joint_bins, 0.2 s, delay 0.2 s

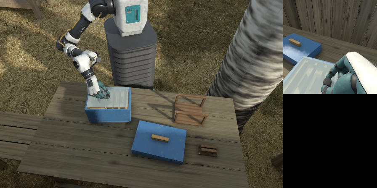R joints -9 47 134 39 -61 62, 427 -252 167, 16 55 -82, 96 -28 1, 7, tips 17 30 124, 16 59 125, 6 45 63, -10 43 56, -22 42 51. Torso joints 363. Base. Camera 1094 -262 1037, -57 18 -80, 29 96 1

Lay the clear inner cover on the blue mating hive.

127 126 126 127 130 125 0 128 128 128 128 128 128 128 128 128 128 128 128 128 128 128 128 128 128 128
